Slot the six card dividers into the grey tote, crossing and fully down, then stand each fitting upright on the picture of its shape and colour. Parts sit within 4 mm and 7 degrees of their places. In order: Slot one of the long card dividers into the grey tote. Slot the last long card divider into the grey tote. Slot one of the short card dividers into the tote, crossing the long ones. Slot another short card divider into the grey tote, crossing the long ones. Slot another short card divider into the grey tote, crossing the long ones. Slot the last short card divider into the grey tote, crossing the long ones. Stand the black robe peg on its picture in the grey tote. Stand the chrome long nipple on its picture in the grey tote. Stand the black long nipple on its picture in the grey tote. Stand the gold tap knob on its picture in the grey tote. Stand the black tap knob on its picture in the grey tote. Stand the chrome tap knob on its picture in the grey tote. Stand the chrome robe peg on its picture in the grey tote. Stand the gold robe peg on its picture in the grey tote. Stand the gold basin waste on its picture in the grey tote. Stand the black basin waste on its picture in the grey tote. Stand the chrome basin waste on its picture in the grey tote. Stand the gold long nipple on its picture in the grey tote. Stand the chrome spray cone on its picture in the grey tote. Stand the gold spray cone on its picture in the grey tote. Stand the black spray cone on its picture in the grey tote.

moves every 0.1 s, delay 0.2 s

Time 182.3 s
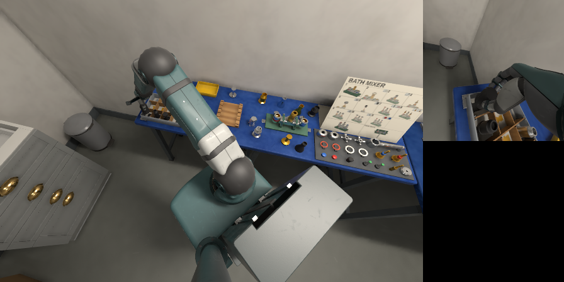C561 R401682416488599493450500587034t515522624i522571625m504570625e466568349 E462562

R501525500
R501521500
R501513501
R501506500
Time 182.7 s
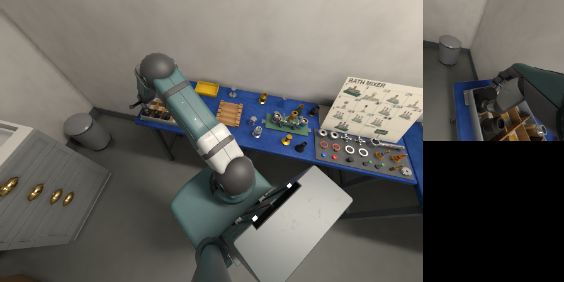C561 R402691416488599492451501587034t516521624i521570625m504570625e464574351 E462562

hold
R500500500
hold
Rt501512498i499492499m500496499
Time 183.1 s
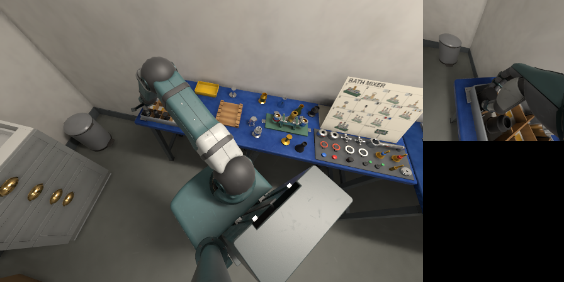C561 R402695416488599492451501587034t516521624i521570625m504570625e463577352 E462562

Rt500504500i500497500m500499500
Rt500499500i500501500m500501500
Rt500497500i500503500m500503500
Rt500496500i500505500m500505500
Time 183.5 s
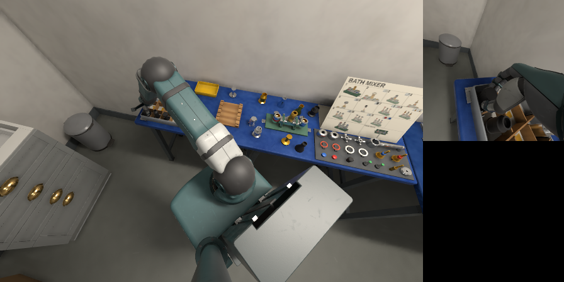C561 R402695416488599492451501587035t515520625i521571626m504570625e463577352 E462562

Rt500494500i500507500m500508500
Rt500496500m500508500
Ri500506500m500508501
R500501500500500500500i500505500m500507501
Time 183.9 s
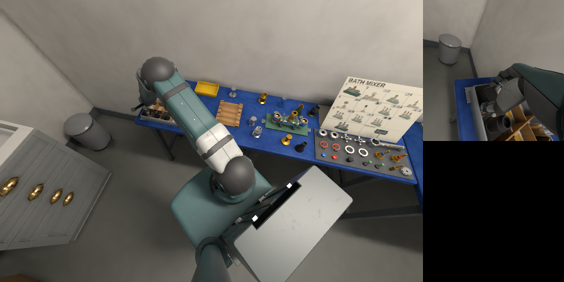C561 R402695416488599493451501587042t515517625i521574625m504574625e463577353 E462562

hold
Ri500502500m499507501
Rt500497500i500499500
hold
hold
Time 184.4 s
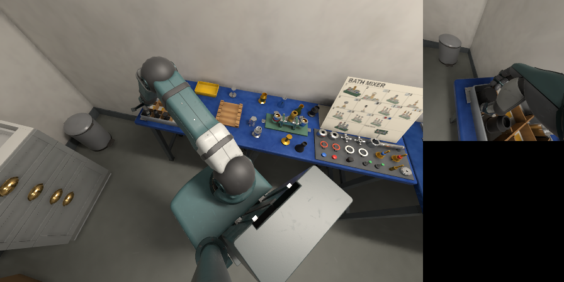C561 R402695416488599493451500587049t515516625i521581625m504578625e463577353 E462562

Rt500499500i500499500
Rm500501501
R500500499t500500499
R504488499t500501500m500500501
R510476499500501500500m500499501
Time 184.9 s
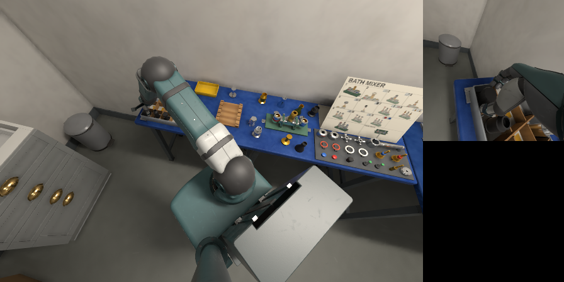C561 R402695416488599493451500587052t515514625i521579625m504582625e463577353 E462562

R525472498500502500500m500497500
R540478496500504499500m500497499
R550487496500505499500
R556495496501505498500
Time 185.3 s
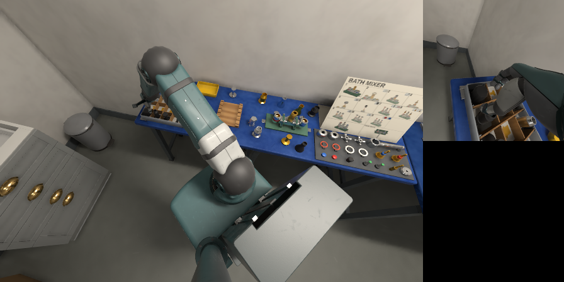C561 R408687416488599493452500588051t515514624i521579625m504581626e467569351 E462562

R557500495501506498500
R557501495500507498500
R558500496500507498500
R558500496501508498500
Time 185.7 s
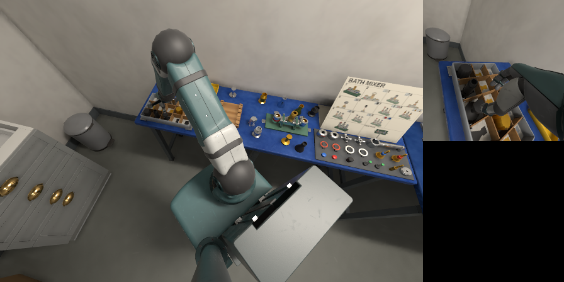C561 R430684413489599496460500591050t515515624i521579625m504579625e477558350 E462562

R558500496501508498500
R559500496500509498500
R559500496500509498500
R559500496500510498500
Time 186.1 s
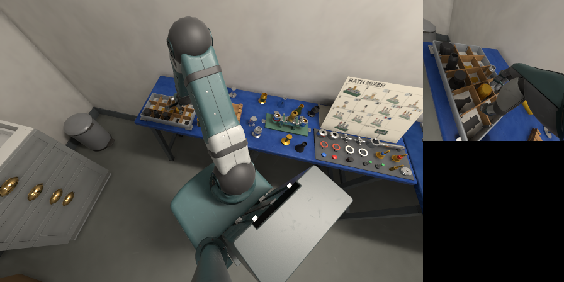C561 R457684411491600498472499596049t515515624i521579625m504579625e487553351 E462562

R558500496500510498500
R559501496500510498500
R559500496500511498500
R560500495500511498500
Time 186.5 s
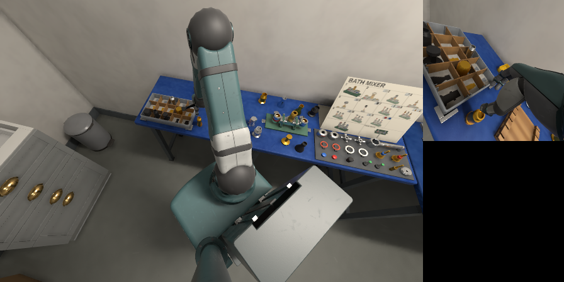C561 R481684408493600499486500599049t515515624i521579625m504579625e499549351 E462562

R560500495500512498500
R560500495500512498500
R559500496500512498500
R560500496500512498500
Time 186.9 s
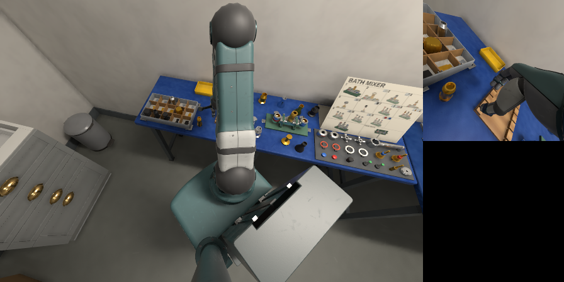C561 R505684406495600500503500600049t515515624i521579625m504579625e511547351 E462562

R560500495500512498500
R560500495499512498500
R560500495499512498500
R559500495500512498500
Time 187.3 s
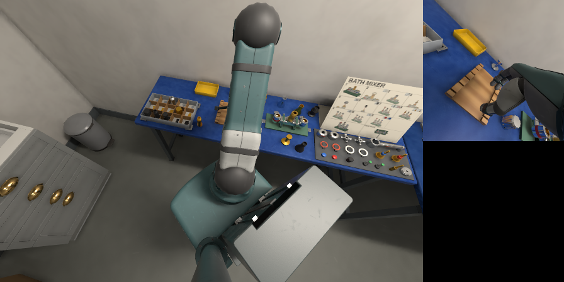C561 R530684404497600501521500598049t515515624i521579625m504579625e523547350 E462562

R556502495500511498500
R550504496499510498500
R536508497499507499500
R522510498500504499500
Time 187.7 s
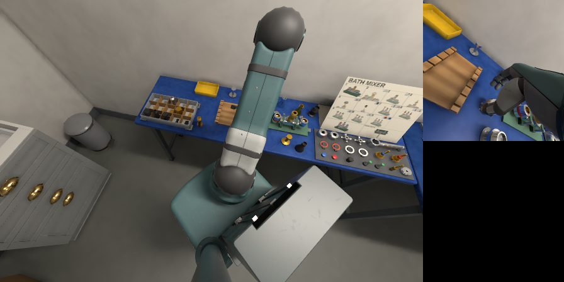C561 R553684402499600501537500593049t515515624i521579625m504579625e535547348 E462562

R511507498
R504503499
hold
hold
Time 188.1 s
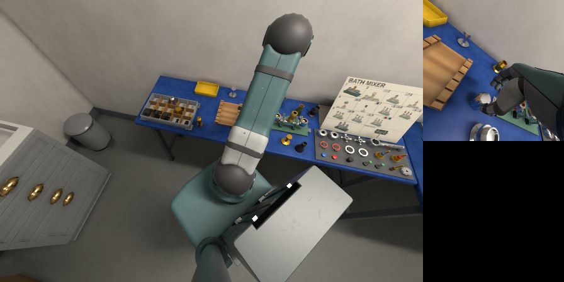C561 R561687401500600500542500591049t515515624i521579625m504579625e541551349 E462562

R502506500
R504512500500501500500
R503515500
R501514500
R500513499
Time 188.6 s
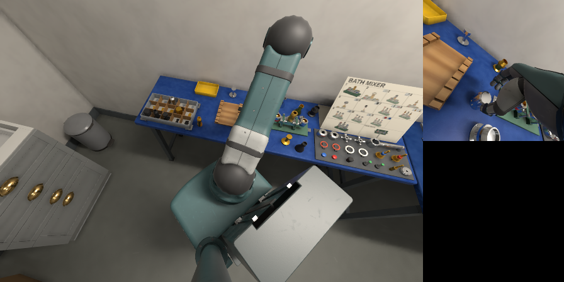C561 R562690401500600500542500591049t515515624i521579625m504579625e542553351 E462562

R500510500
R500506500
hold
hold
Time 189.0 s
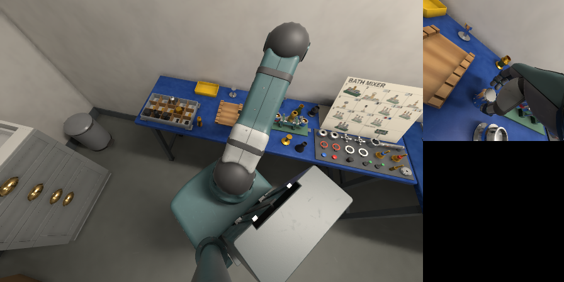C561 R562695401500600500543500590049t515515624i521579625m504579625e544557354 E462562

hold
Rt500505500i500495500m500495500
hold
Ri500495500m500495500
Rt500504500i500495500m500495500
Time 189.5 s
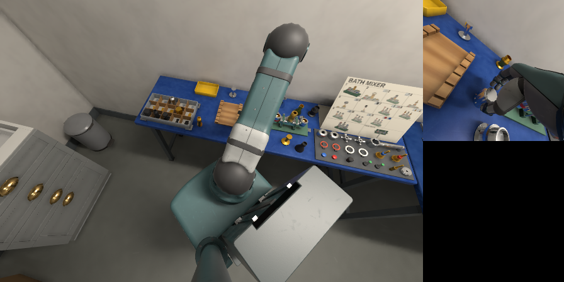C561 R562696401500600500543500590045t515517625i521576625m504577625e544558354 E462562

Rt500504500i500495500m500495500
Rt500504500i500495500m500495500
Rt500499500i500500499m500495500
Rt500504499i500497499m500499499
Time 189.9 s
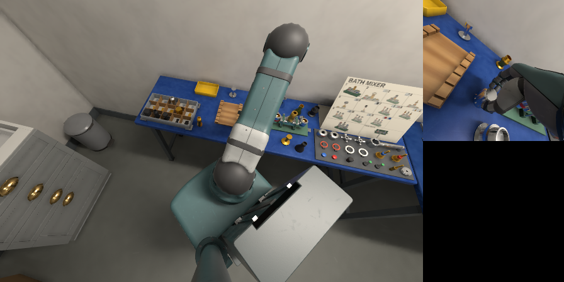C561 R562696401500600500543500590036t515520625i521572626m504571625e544558354 E462562

Rt501511498i500493499m500499499
Rt501516497i500491499m500498499
R500493500t501513498i500493499
R500481500i499492498m501496499
R499468501
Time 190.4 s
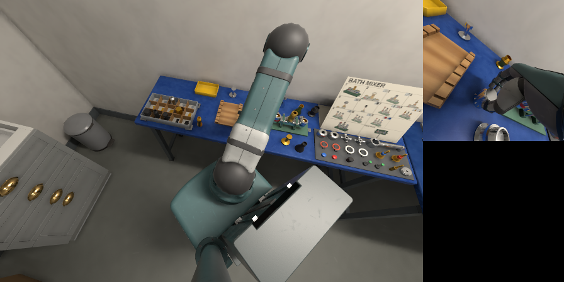C561 R562696401500600500543500590034t515521624i521571626m504570625e544558354 E462562

R496459501500499500500
R487458503500497500500t501513497i500491498
R475463507500494500500t501515497i500490498m500495499
R463474511500491500500t501516496i499489497m500495498
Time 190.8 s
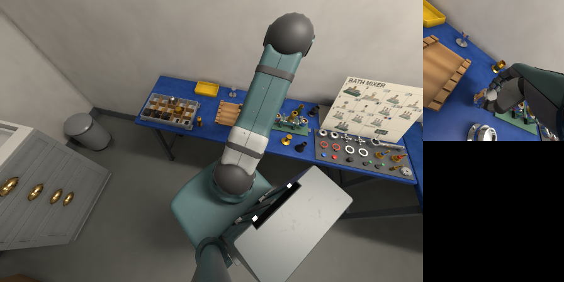C561 R561684401500600500542500591034t515521625i521571625m504570625e540548347 E462562

R454486514500488500500
R448495515499487500500
R445499515499487500500
R445500516500487501500
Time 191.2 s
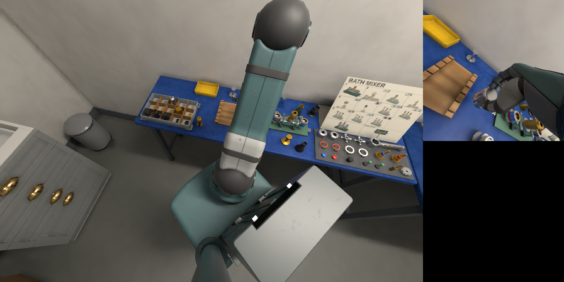C561 R547672405501600501530499595033t515522624i521570625m504570625e530540341 E462562

R444500516501487501500
R444500516501487500500
R444500515500487500500
R444500515500488501500
